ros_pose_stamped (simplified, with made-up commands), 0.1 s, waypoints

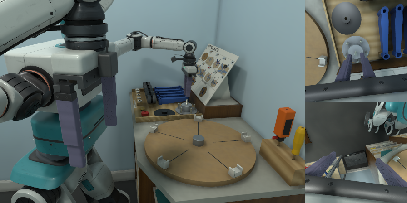R 300 -330 1122, 0 0 -100, 0 100 0, 128. L 412 534 895, 0 0 -100, -34 94 0, 26. Base. Camera 481 -667 1350, -20 90 -39, 98 22 0
right_pose: {position: {x: 0.2998, y: -0.3304, z: 1.1224}, orientation: {x: 0.000, y: -1.000, z: 0.000, w: 0.000}}
right_gripper: {position: 0.1280}
left_pose: {position: {x: 0.4120, y: 0.5343, z: 0.8954}, orientation: {x: 0.172, y: -0.985, z: -0.001, w: 0.001}}
left_gripper: {position: 0.0265}
base: {forward: 0.0000, left: 0.0000, turn_left: 0.000}

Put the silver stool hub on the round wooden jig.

right_pose: {position: {x: 0.2998, y: -0.3302, z: 1.1220}, orientation: {x: 0.000, y: -1.000, z: 0.000, w: 0.000}}
left_pose: {position: {x: 0.4136, y: 0.5328, z: 0.8805}, orientation: {x: 0.172, y: -0.985, z: -0.001, w: 0.000}}
base: {forward: 0.0005, left: -0.0001, turn_left: 0.000}
